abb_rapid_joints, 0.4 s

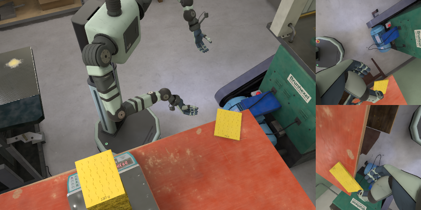R joints 20 22 108 93 -31 46 35, 511 -32 57, 97 24 3, 3 1 -100, 32, tips 13 17 104, 17 62 105, 4 61 105, -11 62 102. L joints 64 93 97 131 30 16 91, 446 305 225, 89 -41 -18, 16 -7 98, 59, tips 13 -3 104, 18 -75 106, 3 -75 105, -11 -75 102. Torso joints 839. Camera 666 -886 1352, -23 51 -83, 91 41 0
T_ROB_R: MoveAbsJ [20.4,22.2,108.3,93.4,-31.1,46.0,35.3], vmax, fine, tool0;
T_ROB_R: g_MoveTo 31.9;
T_ROB_R: Set_thumb [12.8,17.0,104.3];
T_ROB_R: Set_index [17.5,61.6,104.9];
T_ROB_R: Set_middle [3.6,61.4,105.2];
T_ROB_R: Set_ring [-10.6,61.8,102.3];
T_ROB_L: MoveAbsJ [63.7,93.2,96.9,131.1,30.3,16.3,90.6], vmax, fine, tool0;
T_ROB_L: g_MoveTo 59.1;
T_ROB_L: Set_thumb [12.7,-3.2,104.2];
T_ROB_L: Set_index [17.5,-74.8,105.6];
T_ROB_L: Set_middle [2.9,-74.9,105.4];
T_ROB_L: Set_ring [-10.7,-75.3,102.2];
Set_torso [838.9];

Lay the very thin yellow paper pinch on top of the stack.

T_ROB_R: MoveAbsJ [27.5,1.0,105.1,62.0,-31.6,43.6,37.2], vmax, fine, tool0;
T_ROB_R: g_MoveTo 32.1;
T_ROB_R: Set_thumb [13.0,16.8,104.3];
T_ROB_R: Set_index [17.5,61.8,105.0];
T_ROB_R: Set_ring [-10.7,62.4,102.3];
T_ROB_L: MoveAbsJ [63.7,93.2,96.8,131.3,30.3,16.4,90.6], vmax, fine, tool0;
T_ROB_L: g_MoveTo 59.5;
T_ROB_L: Set_thumb [12.8,-3.3,104.2];
T_ROB_L: Set_index [17.5,-74.7,105.6];
T_ROB_L: Set_middle [2.9,-75.6,104.9];
T_ROB_L: Set_ring [-10.7,-75.3,101.6];
